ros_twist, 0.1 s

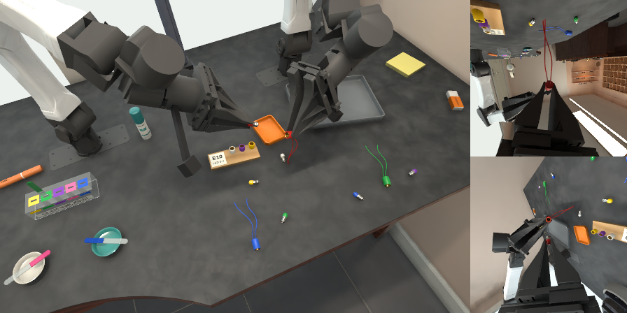R 340 14 194, 13 84 -52, -16 -50 -85, 9. L 362 105 141, 26 -92 -29, 94 17 28, 13. Camera 646 -129 574, -54 21 -82, 44 90 -6

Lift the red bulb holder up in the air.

right_twist: {linear: {x: 0.001, y: 0.049, z: -0.041}, angular: {x: -0.03, y: 0.03, z: 0.01}}
right_gripper: {position: 0.004}
left_twist: {linear: {x: -0.013, y: -0.027, z: 0.044}, angular: {x: -0.06, y: -0.38, z: -0.19}}
left_gripper: {position: 0.009}
